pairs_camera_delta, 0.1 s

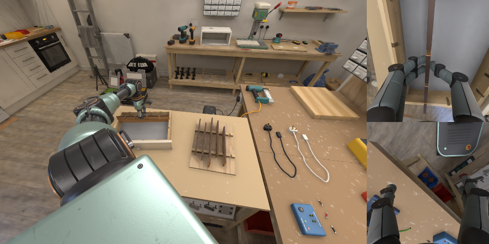R 314 577 357, 6 73 68, -66 -48 58, 126, tips 0 -75 146, 12 74 147, -12 74 147. L -271 -38 923, 0 68 74, 2 74 -68, 2, tips 0 10 144, 12 -9 146, -12 -9 146. Base. Head 49 45. Camera 721, 0 -70 -71

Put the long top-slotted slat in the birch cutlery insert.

R: position x=+0 y=+0 z=+0 rotation rx=+0.0 ry=-0.1 rz=+0.1 | L: position x=+1 y=+4 z=+3 grip=-2 thumb thumb_x=+0 thumb_y=-20 thumb_z=-11 index index_x=+0 index_y=+17 index_z=-8 middle middle_x=+0 middle_y=+17 middle_z=-8 | base forward=+0 left=+0 turn_left=+0.0
